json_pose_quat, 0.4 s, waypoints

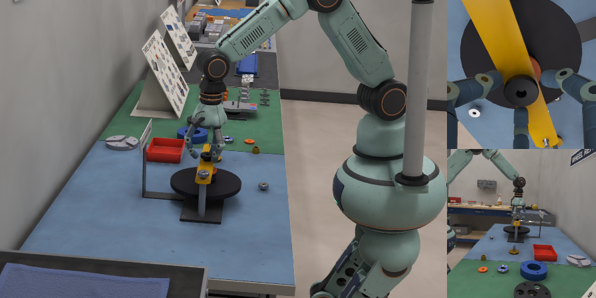R 474 189 1000, 0 0 -100, 65 -76 0, 48, tips 0 -32 146, 28 16 146, -28 16 147. Base. Camera 353 1841 1648, 4 -93 -36, -100 -7 6
{"arm": {"position": [0.474, 0.189, 1.000], "rotation": [0.000, -0.938, -0.346, -0.002], "gripper": 0.048, "thumb": [0.000, -0.032, 0.146], "index": [0.028, 0.016, 0.146], "middle": [-0.028, 0.016, 0.147]}, "base": [0.000, 0.000, 0.000]}

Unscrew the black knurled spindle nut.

{"arm": {"rotation": [0.002, -0.995, 0.095, -0.004], "gripper": 0.038, "thumb": [0.000, -0.028, 0.146], "index": [0.024, 0.014, 0.146], "middle": [-0.023, 0.014, 0.147]}}
